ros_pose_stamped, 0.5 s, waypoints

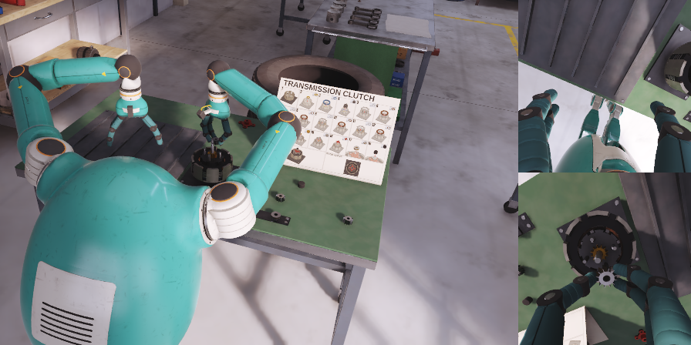R 549 -22 132, 1 0 -100, 35 93 0, 21, tips 0 -18 145, 12 20 146, -12 20 146. L 382 180 167, 0 -1 -100, 39 -92 1, 126, tips 0 75 145, 12 -74 146, -12 -74 146. Base. Camera -718 -490 945, 80 20 -57, 29 -95 8
right_pose: {position: {x: 0.5495, y: -0.0225, z: 0.1317}, orientation: {x: 0.180, y: 0.984, z: 0.002, w: 0.002}}
right_gripper: {position: 0.0206}
right_thumb: {thumb_x: 0.0000, thumb_y: -0.0181, thumb_z: 0.1452}
right_index: {index_x: 0.0115, index_y: 0.0197, index_z: 0.1463}
right_middle: {middle_x: -0.0115, middle_y: 0.0195, middle_z: 0.1464}
left_pose: {position: {x: 0.3824, y: 0.1796, z: 0.1672}, orientation: {x: 0.980, y: 0.201, z: -0.002, w: 0.005}}
left_gripper: {position: 0.1261}
left_thumb: {thumb_x: 0.0000, thumb_y: 0.0750, thumb_z: 0.1451}
left_index: {index_x: 0.0115, index_y: -0.0741, index_z: 0.1462}
left_middle: {middle_x: -0.0115, middle_y: -0.0740, middle_z: 0.1464}
base: {forward: 0.0000, left: 0.0000, turn_left: 0.000}

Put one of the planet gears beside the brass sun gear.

right_pose: {position: {x: 0.5476, y: -0.0219, z: 0.1239}, orientation: {x: 0.192, y: 0.981, z: 0.003, w: -0.002}}
right_gripper: {position: 0.0055}
right_thumb: {thumb_x: 0.0000, thumb_y: -0.0090, thumb_z: 0.1421}
right_index: {index_x: 0.0115, index_y: 0.0127, index_z: 0.1443}
right_middle: {middle_x: -0.0115, middle_y: 0.0126, middle_z: 0.1444}
left_pose: {position: {x: 0.3821, y: 0.1796, z: 0.1675}, orientation: {x: 0.980, y: 0.201, z: -0.002, w: 0.005}}
left_thumb: {thumb_x: 0.0000, thumb_y: 0.0756, thumb_z: 0.1452}
left_index: {index_x: 0.0115, index_y: -0.0740, index_z: 0.1463}
left_middle: {middle_x: -0.0115, middle_y: -0.0739, middle_z: 0.1464}
base: {forward: 0.0001, left: 0.0001, turn_left: 0.000}
